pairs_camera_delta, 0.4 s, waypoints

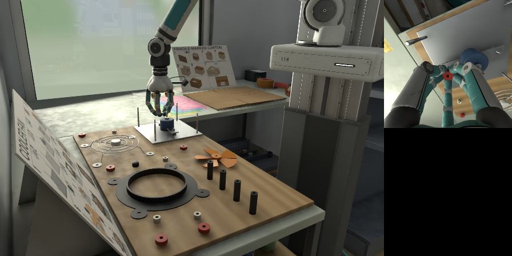R -125 -64 1219, -1 94 33, -70 23 -68, 19, tips 0 -17 146, 16 -5 146, 11 14 146, -10 15 147, -17 -6 146. Base. Camera 1243, 1 -94 -33

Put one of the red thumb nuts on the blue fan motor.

position x=-1 y=+10 z=+3 rotation rx=+0.1 ry=+0.1 rz=+0.0 grip=-15 thumb thumb_x=+0 thumb_y=+8 thumb_z=-4 index index_x=-11 index_y=+3 index_z=-6 middle middle_x=-8 middle_y=-8 middle_z=-5 ring ring_x=+7 ring_y=-10 ring_z=-6 little little_x=+10 little_y=+5 little_z=-5 | base forward=+0 left=+0 turn_left=+0.0
